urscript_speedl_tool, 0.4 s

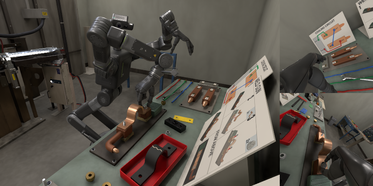R 27 356 668, -1 100 0, -86 -1 -51, 11, tips 15 29 125, 15 65 125, 6 45 62, -10 43 56, -22 42 51. L 258 170 1019, 0 100 0, -96 0 28, 96, tips 15 12 123, 21 -106 124, 4 -106 125, -13 -107 122, -28 -104 102. Base. Camera 437, 0 40 92, 100 -1 0

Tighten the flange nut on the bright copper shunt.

speedl(in_tool([0.000, 0.001, -0.001, 0.00, 0.01, -2.04]), a=5) # right
rq_move(222) # right
set_thumb([0.000, 0.000, 0.000]) # right
set_index([0.001, 0.003, 0.000]) # right
set_middle([0.000, -0.004, 0.023]) # right
set_ring([0.001, -0.002, 0.017]) # right
set_little([0.002, -0.008, 0.015]) # right
speedl(in_tool([0.000, 0.002, -0.001, 0.00, 0.00, 0.00]), a=5) # left
rq_move(0) # left
set_thumb([0.000, 0.000, 0.000]) # left
set_index([0.000, 0.000, 0.000]) # left
set_middle([0.000, 0.000, 0.000]) # left
set_ring([0.000, 0.000, 0.000]) # left
set_little([0.000, 0.000, 0.000]) # left
set_base([0.000, 0.000, 0.000])
